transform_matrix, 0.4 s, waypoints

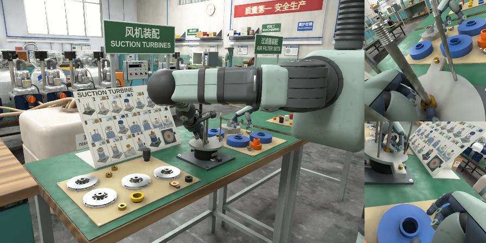R 509 -247 68, -27 32 -91, 76 66 0, 27, tips 13 12 91, 13 67 91, 5 37 62, -8 34 56. L 499 7 62, -28 -32 -91, -73 68 -1, 8, tips 14 -24 90, 15 -53 92, 5 -38 53, -8 -36 47. Base. Camera -164 769 416, 70 -67 -26, -69 -73 1
right matrix: -0.595 0.756 -0.274 0.509 0.683 0.655 0.323 -0.247 0.423 0.005 -0.906 0.068; gripper: 0.027; thumb: 0.013 0.012 0.091; index: 0.013 0.067 0.091; middle: 0.005 0.037 0.062; ring: -0.008 0.034 0.056
left matrix: -0.620 -0.732 -0.281 0.499 -0.660 0.681 -0.318 0.007 0.424 -0.012 -0.905 0.062; gripper: 0.008; thumb: 0.014 -0.024 0.090; index: 0.015 -0.053 0.092; middle: 0.005 -0.038 0.053; ring: -0.008 -0.036 0.047
base: 0.000 0.000 0.000

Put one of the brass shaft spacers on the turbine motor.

right matrix: -0.595 0.755 -0.274 0.508 0.683 0.655 0.322 -0.238 0.423 0.004 -0.906 0.058; index: 0.013 0.067 0.092; ring: -0.008 0.033 0.056
left matrix: -0.620 -0.733 -0.281 0.498 -0.665 0.680 -0.309 0.007 0.417 -0.004 -0.909 0.061; gripper: 0.000; thumb: 0.014 -0.027 0.089; index: 0.016 -0.050 0.091; ring: -0.008 -0.035 0.048
base: 0.000 -0.001 0.000
